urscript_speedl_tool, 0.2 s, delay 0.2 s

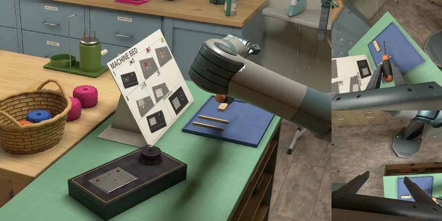R 597 548 1867, 0 100 0, -56 0 -83, 128. L 220 700 1627, 2 82 57, 66 41 -62, 33. Base. Camera 843, 1 42 91, 100 -3 0

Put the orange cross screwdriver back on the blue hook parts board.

speedl(in_tool([0.001, -0.002, 0.000, 0.00, 0.00, 0.00]), a=5) # right
rq_move(0) # right
speedl(in_tool([0.011, 0.162, 0.131, -0.17, 0.26, -0.64]), a=5) # left
rq_move(254) # left
set_base([0.000, 0.000, 0.00])
